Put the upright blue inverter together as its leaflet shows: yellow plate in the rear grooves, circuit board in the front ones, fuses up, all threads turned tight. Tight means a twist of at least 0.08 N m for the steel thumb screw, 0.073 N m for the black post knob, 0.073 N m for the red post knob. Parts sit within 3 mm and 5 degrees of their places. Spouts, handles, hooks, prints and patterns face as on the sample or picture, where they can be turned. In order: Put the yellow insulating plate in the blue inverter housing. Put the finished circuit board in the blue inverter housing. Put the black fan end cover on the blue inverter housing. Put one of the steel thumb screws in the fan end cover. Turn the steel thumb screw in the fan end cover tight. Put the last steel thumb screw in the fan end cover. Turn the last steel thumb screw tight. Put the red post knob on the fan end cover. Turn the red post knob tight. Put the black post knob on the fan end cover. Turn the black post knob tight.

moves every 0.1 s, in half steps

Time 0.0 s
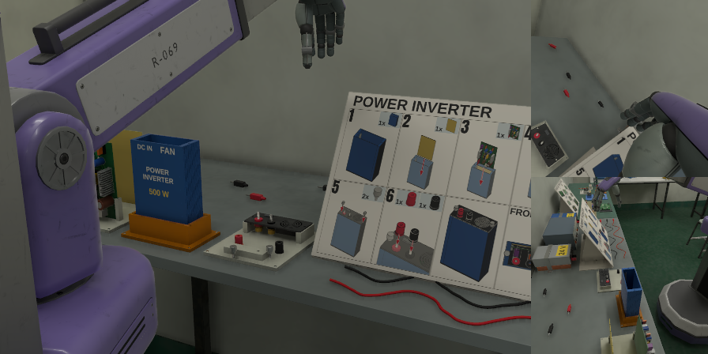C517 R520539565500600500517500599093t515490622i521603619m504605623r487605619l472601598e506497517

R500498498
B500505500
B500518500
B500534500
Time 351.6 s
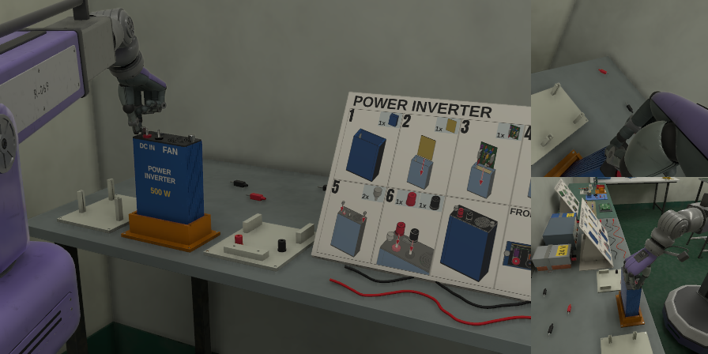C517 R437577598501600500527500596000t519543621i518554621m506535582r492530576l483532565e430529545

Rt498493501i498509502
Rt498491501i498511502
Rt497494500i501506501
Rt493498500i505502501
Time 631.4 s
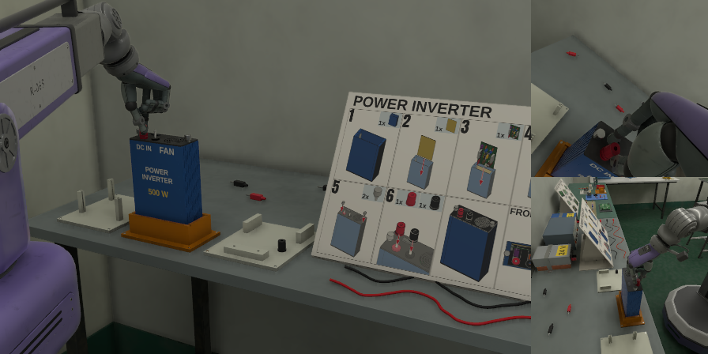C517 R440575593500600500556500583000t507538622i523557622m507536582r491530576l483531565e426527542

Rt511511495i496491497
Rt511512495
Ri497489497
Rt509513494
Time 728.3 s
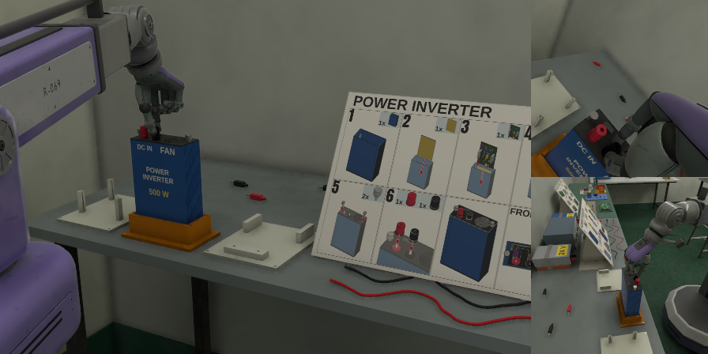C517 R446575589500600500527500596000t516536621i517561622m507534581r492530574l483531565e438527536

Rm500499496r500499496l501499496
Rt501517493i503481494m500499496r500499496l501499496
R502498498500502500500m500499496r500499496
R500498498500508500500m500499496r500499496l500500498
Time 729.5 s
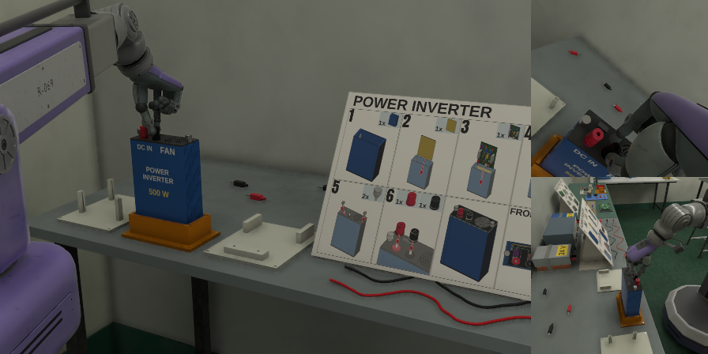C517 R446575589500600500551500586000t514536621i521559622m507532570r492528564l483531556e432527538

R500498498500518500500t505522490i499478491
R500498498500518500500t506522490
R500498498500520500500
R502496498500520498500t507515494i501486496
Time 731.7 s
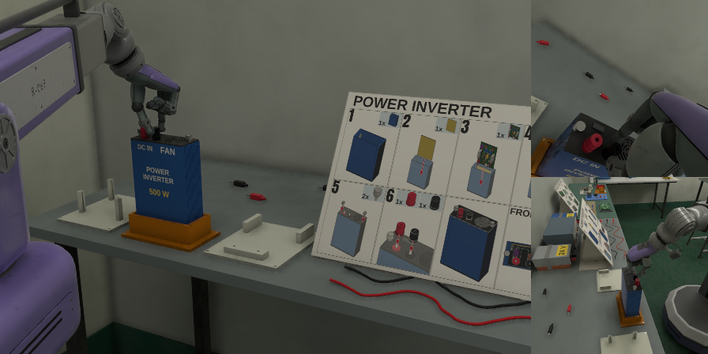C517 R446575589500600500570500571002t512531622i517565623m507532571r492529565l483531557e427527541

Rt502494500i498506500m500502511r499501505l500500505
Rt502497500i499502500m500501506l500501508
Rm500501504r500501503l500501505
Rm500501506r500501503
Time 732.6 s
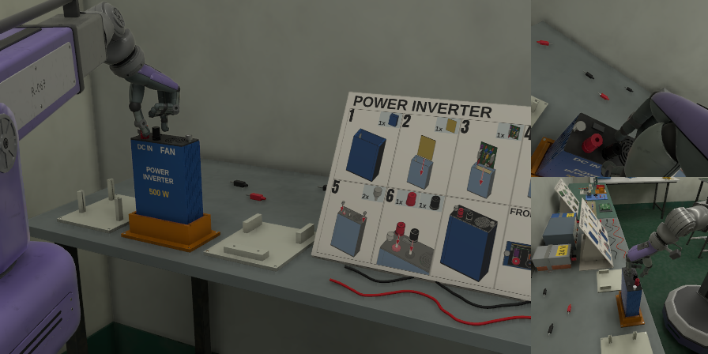C517 R446575589500600500570500571013t514525621i515570623m506536587r492531578l482532569e427527541

R500494498
R502486498l500500501
R502472498
R504456496500498500500
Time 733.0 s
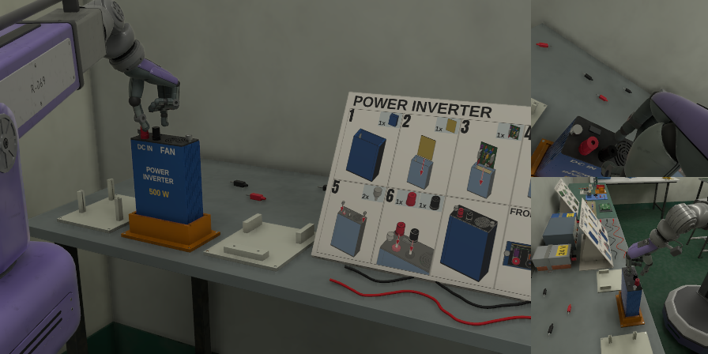C517 R446571589500600500570500571013t514525621i515570623m506536587r492531578l481532570e427525541

R505444486500492500500
R510440471500484500500
R515446457500478500500
R518452450500474500500
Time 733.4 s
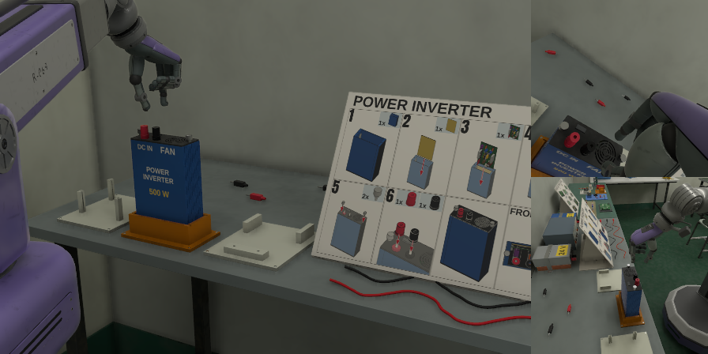C517 R448560583500600500561500579013t514525621i515570623m506536587r492531578l481532570e430516536

R514462453500474502500
R511474465500480502500
R506484479500488500500
R503492492
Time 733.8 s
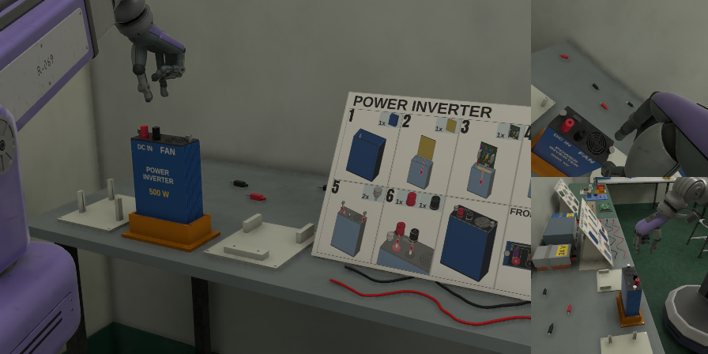C517 R450556577500600500551500586013t514525621i515570623m506536587r492531578l481532570e435512527

hold
hold
R502500498
hold
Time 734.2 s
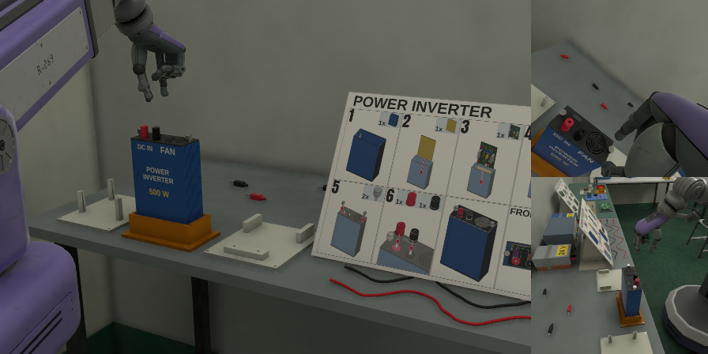C517 R450556577500600500551500586013t514525621i515570623m506536587r492531578l481532570e435511527

hold
hold
hold
hold
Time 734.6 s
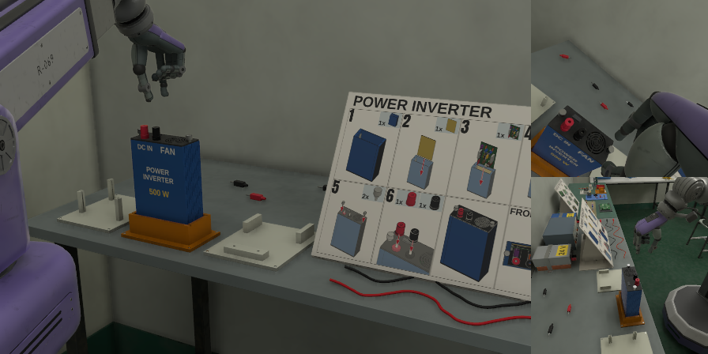C517 R450556577500600500551500586013t514525621i515570623m506536587r492531578l481532570e435511527

done
